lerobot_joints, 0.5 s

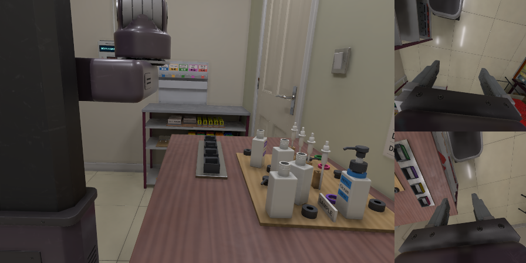R joints -11 7 18 129 1 26 13, 324 -136 262, 0 0 -100, 4 100 0, 53. L joints 9 26 6 108 0 40 -9, 442 247 273, 0 0 -100, 0 100 0, 94. Torso joints 843. Base. Camera -554 -312 310, 97 -2 -25, -1 -100 4
{"right_j1.pos": -11.0, "right_j2.pos": 7.0, "right_j3.pos": 18.0, "right_j4.pos": 129.0, "right_j5.pos": 0.8, "right_j6.pos": 26.1, "right_j7.pos": 12.9, "right_grip.pos": 57, "left_j1.pos": 8.6, "left_j2.pos": 26.5, "left_j3.pos": 6.3, "left_j4.pos": 107.6, "left_j5.pos": 0.1, "left_j6.pos": 39.7, "left_j7.pos": -8.7, "left_grip.pos": 100, "t1.pos": 843.3, "forward.pos": 0.0, "left.pos": 0.0, "turn_left.pos": 0.0}

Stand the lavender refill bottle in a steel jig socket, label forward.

{"right_j1.pos": 20.7, "right_j2.pos": 5.8, "right_j3.pos": 23.3, "right_j4.pos": 134.6, "right_j5.pos": 0.9, "right_j6.pos": 16.5, "right_j7.pos": -10.5, "right_grip.pos": 57, "left_j1.pos": 8.6, "left_j2.pos": 26.5, "left_j3.pos": 6.3, "left_j4.pos": 107.5, "left_j5.pos": 0.0, "left_j6.pos": 39.7, "left_j7.pos": -8.6, "left_grip.pos": 100, "t1.pos": 843.3, "forward.pos": 0.0, "left.pos": 0.1, "turn_left.pos": 0.0}
